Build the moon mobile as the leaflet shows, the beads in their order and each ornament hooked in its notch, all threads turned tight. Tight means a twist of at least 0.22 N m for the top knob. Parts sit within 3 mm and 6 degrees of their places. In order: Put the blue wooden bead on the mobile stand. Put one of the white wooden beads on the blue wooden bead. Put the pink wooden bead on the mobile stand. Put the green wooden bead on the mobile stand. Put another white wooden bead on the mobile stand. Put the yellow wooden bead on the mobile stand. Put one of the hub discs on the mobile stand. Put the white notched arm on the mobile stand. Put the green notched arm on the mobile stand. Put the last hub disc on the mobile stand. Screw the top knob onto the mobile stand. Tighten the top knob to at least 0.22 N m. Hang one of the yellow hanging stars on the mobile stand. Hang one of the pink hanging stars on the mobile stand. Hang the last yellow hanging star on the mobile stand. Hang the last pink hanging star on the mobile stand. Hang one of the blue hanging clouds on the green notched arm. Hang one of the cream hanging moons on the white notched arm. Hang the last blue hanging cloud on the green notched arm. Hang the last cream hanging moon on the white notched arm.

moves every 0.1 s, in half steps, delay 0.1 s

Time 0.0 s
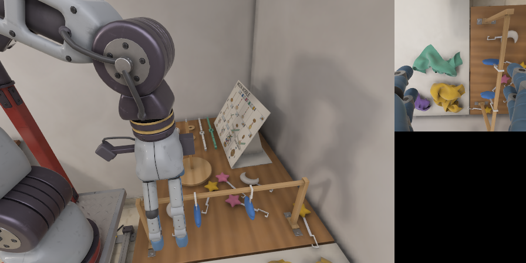C532 R484570315500600500491500600126t518426647i518574647m482574647r482426647e398469320

hold
B500502505
B500506517
B500511534
B500517550
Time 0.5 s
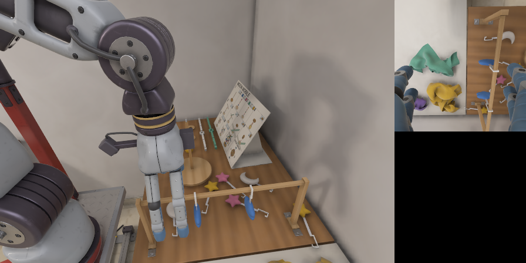C532 R484570321500600500488500599126t518426647i518574647m482574647r482426647e398469323

B501521562
B502523569
B503523570
B504522567
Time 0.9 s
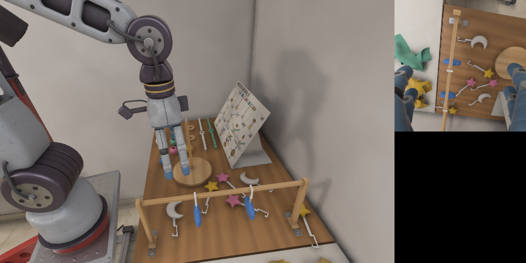C532 R480570356500600500470500595126t518426647i518574647m482574647r482426647e395469340

B504519559
B504515546
B503509530
B502504513
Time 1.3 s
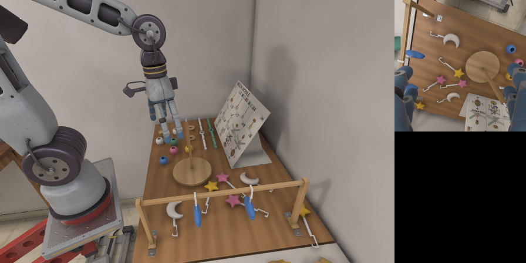C532 R472570386500600499456500590126t518426647i518574647m482574647r482426647e390469359

hold
hold
hold
hold
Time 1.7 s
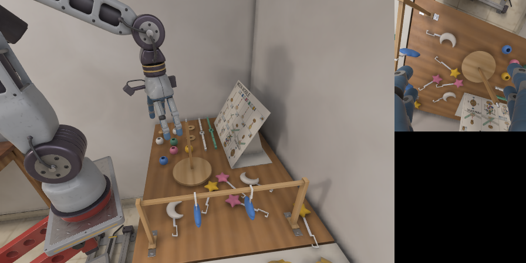C532 R472570388500600500455500589126t518426647i518574647m482574647r482426647e390469361

hold
R497508507498508500500t500503500i500497500m500497500r500503500
R495516513496518501500t500507500i500493500m500493500r500507500
R491528524492530500500t500510500i500490500m500490500r500510500
R487536534488542501500t500511500i500490500m500490500r500510500
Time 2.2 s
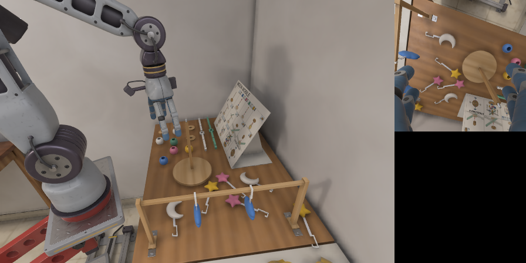C532 R471572389499600498460501592125t518429647i518570647m482570647r482430647e391469361

R484542538488550501500t500509500i500490500m500490500r500510500
R484542538487552499500t500507500i500490500m500490500r500510500
R483542536487554497500t500505500i500489500m500489500r500511500
R484544538487554497500t500505500i500489500m500489500r500511500
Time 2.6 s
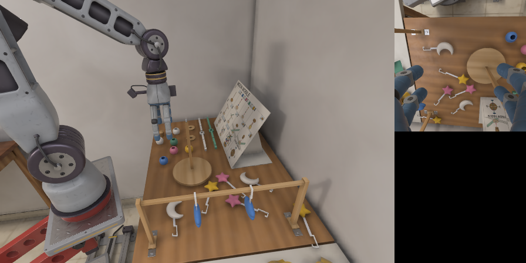C532 R468581397498599488497512599097t518443647i518556647m482556647r482444647e401469365

R484544538487554495500t500506500i500489500m500489500r500511500
R484546538486554493500t500507500i500489500m500489500r500511500
R482548541484554493500t500508500i500489500m500489500r500511500
R481552545484552491500t500508500i500489500m500489500r500511500
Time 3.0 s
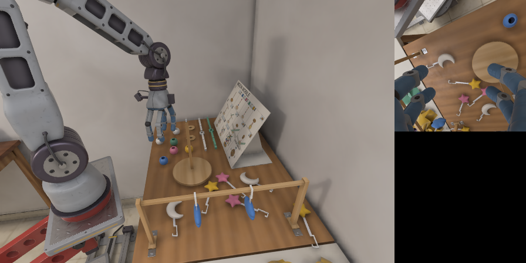C532 R464590405496598479535521591077t518450647i518543647m482543647r482457647e411470373

R480556549483552489500t500509500i500495500m500495500r500505500
R476560552483552487500t500509500i500496500m500496500r500504500
R478566558481550486500t500509500
R476570560478548484500t500505500
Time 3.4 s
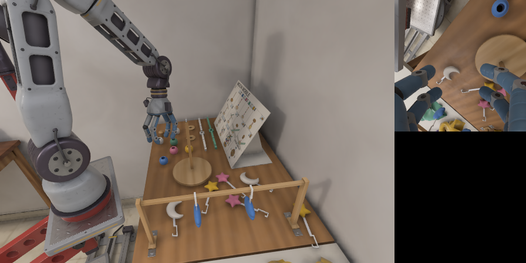C532 R460600413494595469564527572060t518460647i518536647m482536647r482464647e420473385

R474572561478548484500t500502499i500496499m500496499r500504499
R474572561478548482500t500502500i500499500m500499500r500501500
R476570558477548480500
R477570554477546478500t500501500i500501500m500501500r500499500
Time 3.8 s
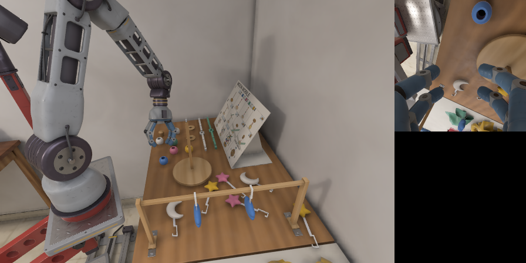C532 R455615426492590456587527541052t518465647i518533647m482533647r482467647e429482407

R481568547477544476500
R484570540478544476500
R488566529478542476500
R492562520480538476500
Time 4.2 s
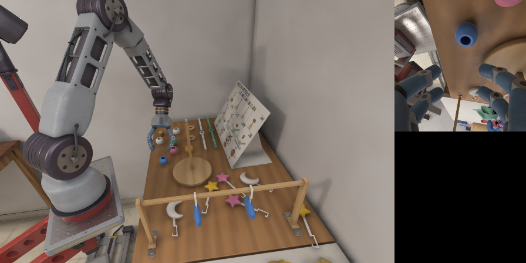C532 R451629435490582444599516506052t518466647i518534647m482534647r482466647e434497428

R497548513486528481500
R497532507491518488500
R498514502496510493500
R500504500
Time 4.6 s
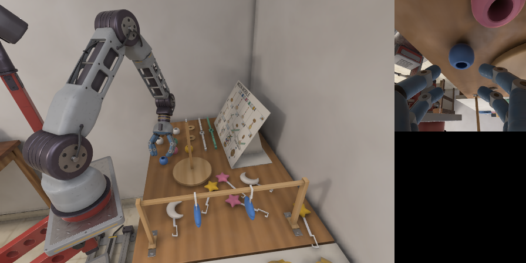C532 R450639438489577437599501484052t518466647i518534647m482534647r482466647e437508438

R500500500500500500500
hold
R500500500
hold
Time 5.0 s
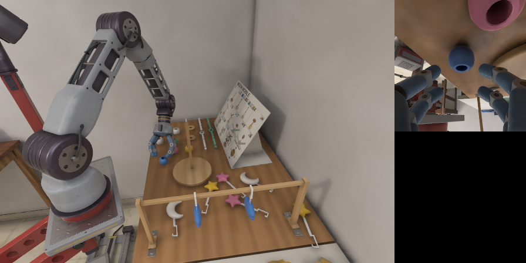C532 R450640439489576437598500482052t518466647i518534647m482534647r482466647e437508439

hold
hold
R502500498
hold
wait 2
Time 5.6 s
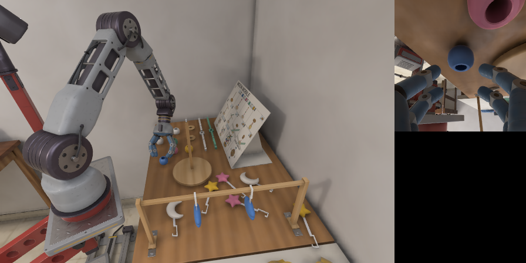C532 R450640438489577437598500483052t518466647i518534647m482534647r482466647e438508438

R500504498
R501510494
R502520489
R502528489t500502500i500498500m500498500r500502500
R501526494t500505500i500495500m500495500r500505500
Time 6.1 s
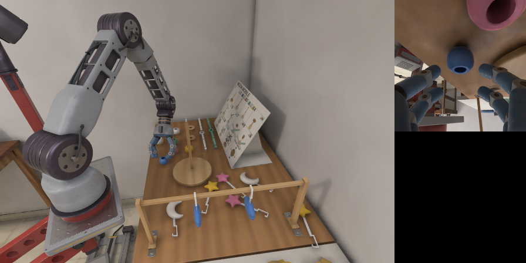C532 R450642437489576437598500483052t518466647i518534647m482534647r482466647e438509439

R500518498
R498510500t500505500i500495500m500495500r500505500
Rt500505500i500495500m500495500r500505500
Rt500505500i500495500m500495500r500505500
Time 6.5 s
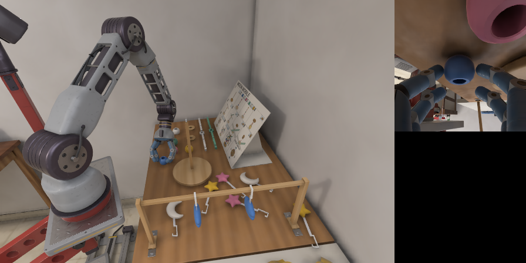C532 R450646436489576436598500483043t518471647i518529647m482529647r482471647e440512441

Rt500501500i500499500m500495500r500505500
Rt500499500m500495500r500505500
Rm500495500r500505500
Rm500495500r500505500
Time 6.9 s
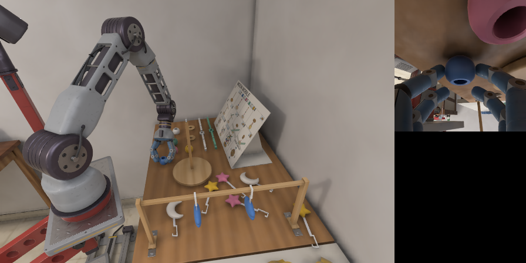C532 R450646436489577437598500483040t518472647i518528647m482524647r482476647e440512441

Rm500495500r500505500
Rm500495500r500505500
Rm500495500r500505500
Rm500495500r500505500
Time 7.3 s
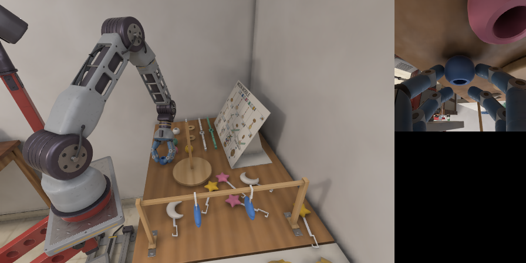C532 R450646436489577437598500483040t518472647i518528647m482518647r482482647e440512441

Rm500495500r500505500
Rm500495500r500505500
Rm500495500r500505500
Rm500495500r500505500
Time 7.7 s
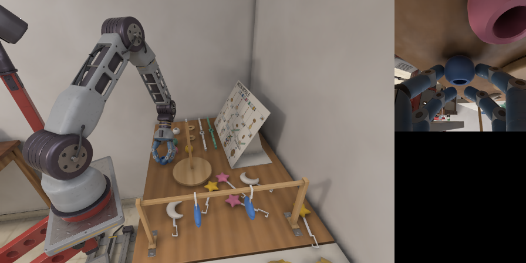C532 R450646436489577437598500483040t518472647i518528647m482512647r482488647e440512441

Rm500495500r500505500
Rm500495500r500505500
Rt500507499i500491498m500493497r500507497
Rt500513496i500483495m500486492r500514492
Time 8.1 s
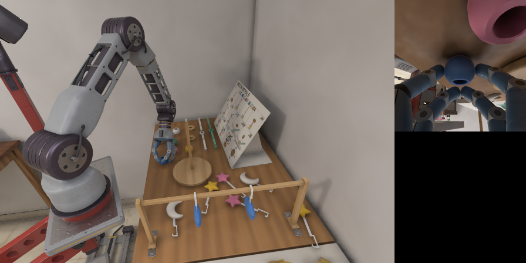C532 R450646436489577437598500483040t518472647i518528647m482507647r482493647e440512441

Rt500517495i500477492m500480488r500520488
R502496500t500515495
R502482500500502500500t500515495i500476492
R506460499500504498500m500481490r500519490
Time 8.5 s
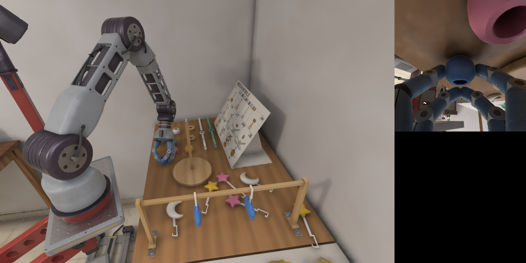C532 R450646436489577437598500483036t518474646i518526646m482505645r482495645e440512441

R511428496498508498500
R519400492496514499500
R528382488495518497500
R536374486495518497500
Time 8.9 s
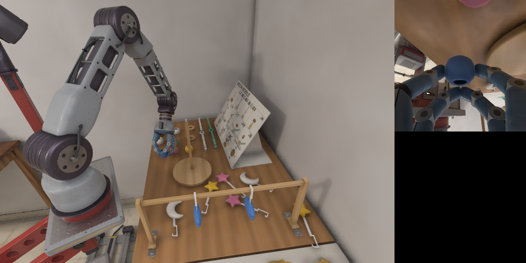C532 R452632435486576437597499477035t518474646i518526646m482505646r482495646e438503433

R540372485497520497500
R542372485501520496500
R545374482503520495500
R550376477505522497500
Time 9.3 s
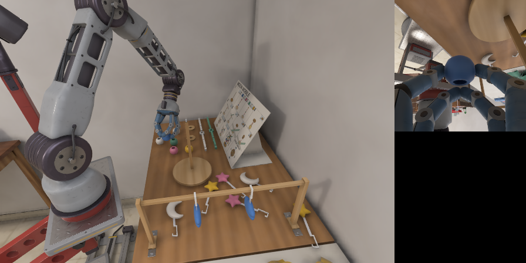C532 R460606432479576439593496463035t518474646i518526646m482505646r482495646e436490417

R561386469506522501500
R567396461505522503500
R572422456501524506500
R572448454497524507500
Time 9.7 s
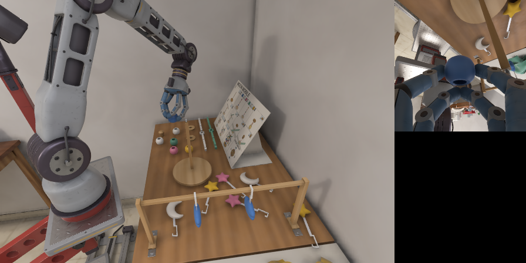C532 R471582427471579447586498449035t518474646i518526646m482505646r482495646e435482402

R559480463497522507500
R538500476497516505500
R518506488497508503500
hold
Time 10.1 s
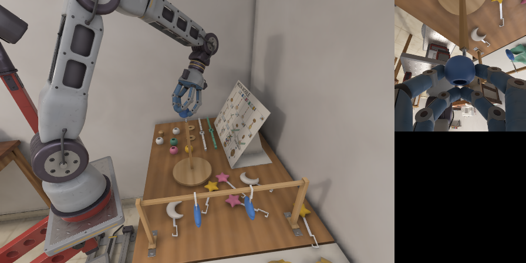C532 R483576419459577452577501436035t518474646i518526646m482505646r482495646e443483398

R500500500
hold
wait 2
R500504500
R500510498
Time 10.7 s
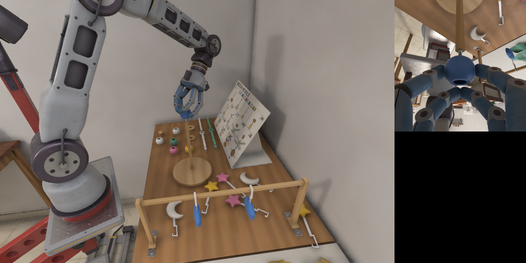C532 R483576419458577451577500436035t518474646i518526646m482505646r482495646e444484398

R500518498
R500524498
R500534500
R500542500
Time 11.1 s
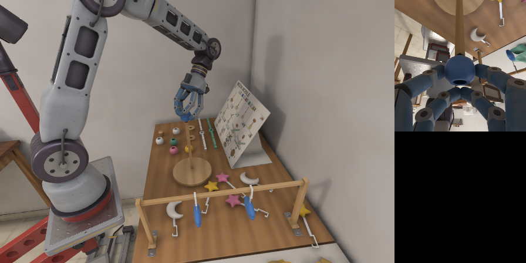C532 R483580418458577451577500436035t518474646i518526646m482505646r482495646e445485399

R500558500
R500572500
R500588500
R500594500
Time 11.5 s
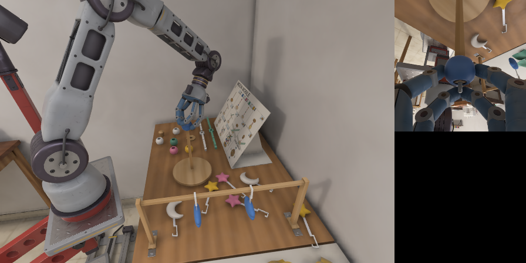C532 R483591418458576451577500436035t518474646i518526646m482505646r482495646e449488402

R502598500
R500598500
R500600500
R500600500
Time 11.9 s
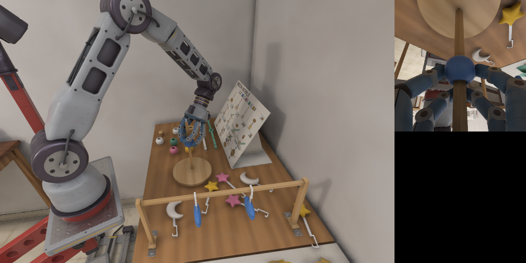C532 R483611418458576451577501436035t518474646i518526646m482505646r482495646e457497408

R500596500
R500590500t500512497i500483495m500485493r500515493
R500576500t500504499i500494499m500495498r500505498
R500560500t500499500i500501500m500501500r500499500
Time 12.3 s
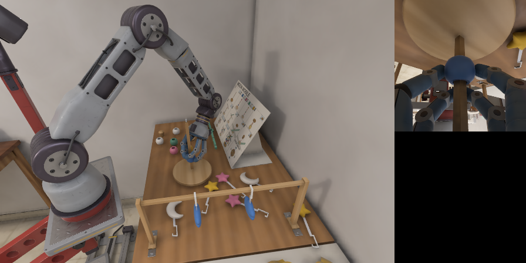C532 R483633418458576451577501436036t518474646i518526646m482505646r482495646e467510416

R500536500
R500518500t500499500
R500506500i500500499m500500499r500500499
Rt500497500i500502500m500502500r500498500
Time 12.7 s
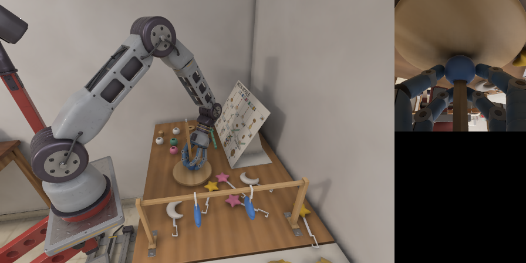C532 R483640418458576451577501436040t518472647i518528647m482507646r482493646e469513417

R500500500t500493500i500507500m500509500r500491500
Rt500490500i500510501m500516501r500484501
Rt500492500i500509500m500520501r500480501
Rt500496500i500505500m500518501r500482501
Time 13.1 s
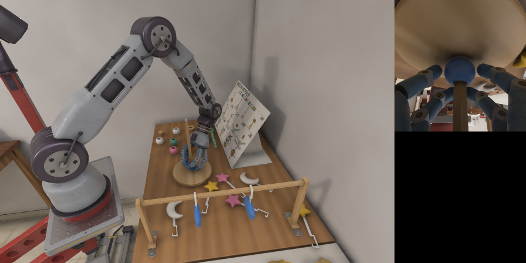C532 R483640418458577451577501436055t518464647i518535647m482517646r482483646e469513417

R502500502t500499500i500501500m500512500r500488500
R508496509t500502500i500498500
R512492520500498500500t500503500i500497500
R516482546502490500500t500503500i500497500
